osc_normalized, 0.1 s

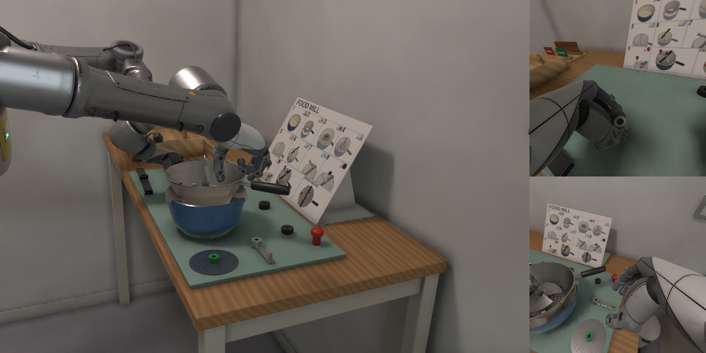R 551 -397 238, 0 43 -90, 100 -1 0, 45, tips 14 20 134, 26 81 135, 7 81 136, -11 43 71. L 565 56 41, 33 -33 -89, -71 -70 -1, 15, tips 16 -35 134, 26 -67 135, 6 -66 135, -11 -44 67. Base. Camera 220 -1248 560, 40 85 -34, 91 -41 4

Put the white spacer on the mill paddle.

[0.000, 0.000, 0.000, 0.000, 0.000, 0.000, 0.13, 0.000, 0.000, 0.000, 0.000, 0.000, 0.000, 0.000, 0.000, 0.000, 0.000, 0.000, 0.000, 0.000, -0.018, 0.125, 0.000, 0.000, 0.000, 0.99, 0.000, 0.000, 0.000, 0.000, 0.000, 0.000, -0.001, 0.007, -0.001, 0.000, 0.000, -0.011, 0.000, 0.000, 0.000]
